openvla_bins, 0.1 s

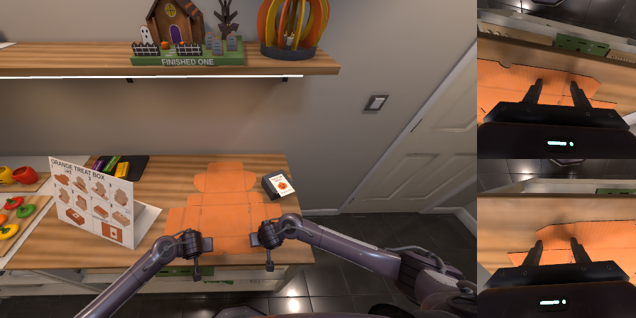R 94 338 741, -3 48 87, -99 8 -8, 56. L -150 357 722, -3 48 88, -99 9 -9, 56. Base. Head -7 46. Camera 784, 0 -70 -72

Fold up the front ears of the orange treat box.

128 128 128 128 128 128 131 128 128 128 128 128 128 131 128 128 128 128 128
